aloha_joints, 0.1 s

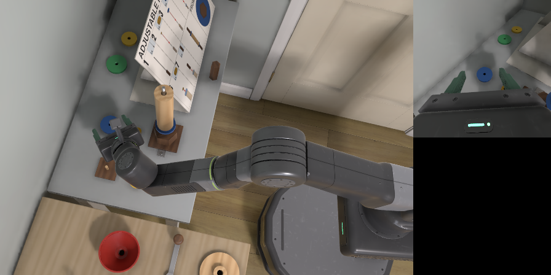R joints 0 73 56 -76 44 -69, 847 -167 96, 45 -67 -59, -82 -57 1, 78. Torso joints 413. Camera 634 228 1132, -5 -35 -94, -99 -7 8
[0.002, 1.273, 0.982, -1.325, 0.760, -1.201, 0.71, 0.413]

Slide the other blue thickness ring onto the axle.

[0.040, 1.316, 0.948, -1.368, 0.712, -1.188, 0.71, 0.413]
